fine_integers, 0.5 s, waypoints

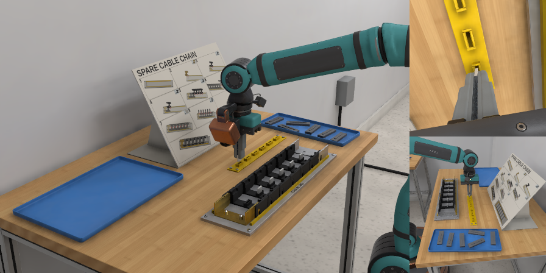R 468 189 891, 0 0 -100, -97 -24 0, 3. Camera -521 1189 1504, 70 -61 -37, -67 -75 -2
46767,18882,89068,24718,-19348,34,289

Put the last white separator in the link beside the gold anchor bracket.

40557,24214,92729,24713,-19346,31,0
